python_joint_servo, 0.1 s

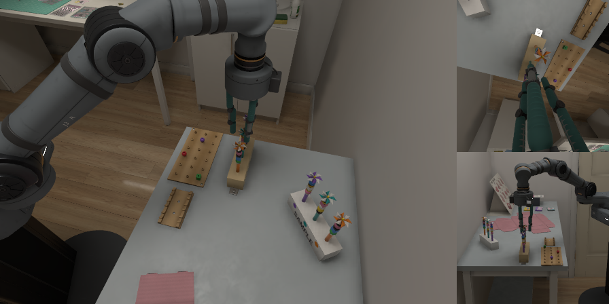R joints 20 -37 50 47 -30 100 38, 664 90 157, 0 1 -100, -79 -62 0, 40. Torso joints 692. Base. Camera 536 -385 647, 12 63 -77, 99 -17 1
arm.servo_j([0.353, -0.653, 0.879, 0.814, -0.528, 1.744, 0.665])
arm.gripper.move(0.040)
torso.move(0.692)
base.move(0.000, 0.000, 0.000)

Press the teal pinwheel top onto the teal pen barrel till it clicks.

arm.servo_j([0.357, -0.658, 0.877, 0.817, -0.523, 1.741, 0.667])
arm.gripper.move(0.032)
